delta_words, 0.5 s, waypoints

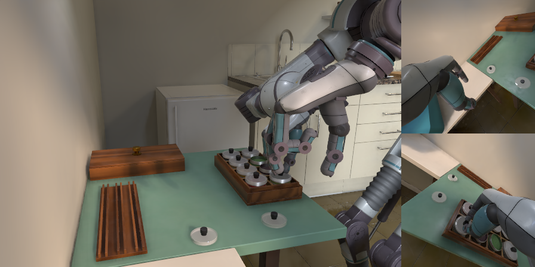R 215 338 835, 0 100 -1, -97 -1 -25, 2, tips 21 42 153, 24 72 155, 9 56 79. L 162 193 492, 0 100 0, 99 0 -10, 36, tips 21 -19 153, 21 -97 155, 9 -55 92. Base. Camera 1196, 0 28 96, 100 1 0

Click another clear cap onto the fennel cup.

R up 3 tipaway 0 open 4t500496500i499503500m500500500 L up 1 close 1t500500500i500500500m500500500 B500500500
